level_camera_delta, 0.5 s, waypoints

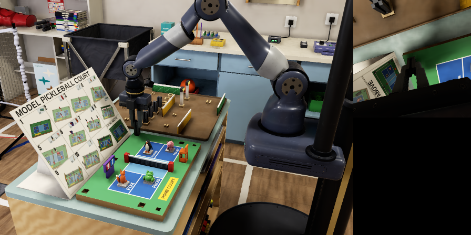R -144 582 1121, 0 100 0, 95 0 -32, 17. Base. Camera 656, 1 44 90, 100 -1 0

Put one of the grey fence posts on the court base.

R500514500499500500510
